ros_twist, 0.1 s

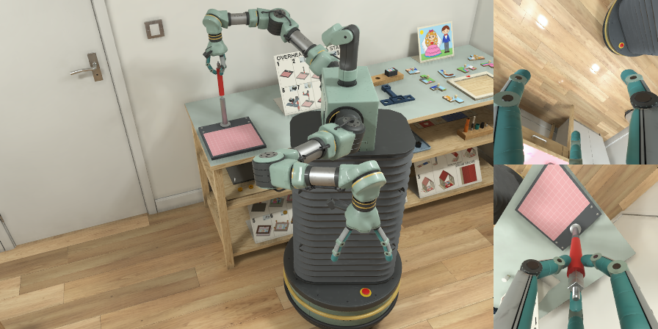R 543 -431 304, 0 0 -100, 58 -81 0, 18, tips 0 -17 145, 15 9 145, -15 9 146. L 49 607 253, 0 0 -100, 0 -100 0, 142, tips 0 82 147, 71 -41 147, -71 -41 147. Base. Camera 239 1524 1216, 9 -80 -59, -100 -6 -7

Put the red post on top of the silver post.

right_twist: {linear: {x: 0.006, y: 0.008, z: -0.010}, angular: {x: 0.00, y: 0.00, z: 0.00}}
right_gripper: {position: 0.004}
right_thumb: {thumb_x: 0.000, thumb_y: 0.000, thumb_z: 0.000}
right_index: {index_x: 0.000, index_y: 0.000, index_z: 0.000}
right_middle: {middle_x: 0.000, middle_y: 0.000, middle_z: 0.000}
left_twist: {linear: {x: 0.000, y: 0.000, z: 0.000}, angular: {x: 0.00, y: 0.00, z: 0.00}}
left_gripper: {position: 0.142}
left_thumb: {thumb_x: 0.000, thumb_y: 0.000, thumb_z: 0.000}
left_index: {index_x: 0.000, index_y: 0.000, index_z: 0.000}
left_middle: {middle_x: 0.000, middle_y: 0.000, middle_z: 0.000}
cmd_vel: {linear: {x: 0.000, y: 0.000}, angular: {z: 0.00}}
